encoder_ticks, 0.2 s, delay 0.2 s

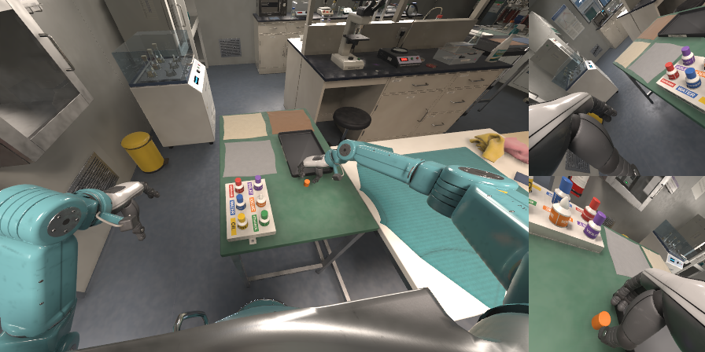R joints 62 41 -79 63 98 -38 -40, 568 -262 849, 0 0 -100, 68 73 0, 38, tips 15 20 124, 21 73 125, 4 73 126. L joints 12 26 -3 144 22 -110 24, 379 254 1020, 0 0 -100, -100 0 0, 96, tips 15 12 123, 21 -106 124, 4 -106 125. Torso joints 375. Base. Head -8 50. Camera 123 -11 1427, 64 -9 -77, -14 -99 0
2754,2519,1154,2759,3159,1613,1589,38,15,20,124,21,73,125,4,73,126,2190,2340,2008,3685,2295,799,2320,96,15,12,123,21,-106,124,4,-106,125,375,0,0,2048,1958,2616

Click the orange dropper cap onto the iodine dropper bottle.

2719,2478,1173,2686,3183,1629,1522,38,15,21,124,21,73,125,4,74,125,2190,2340,2008,3684,2295,800,2320,96,15,12,123,21,-106,124,4,-106,125,375,0,0,2048,1956,2616
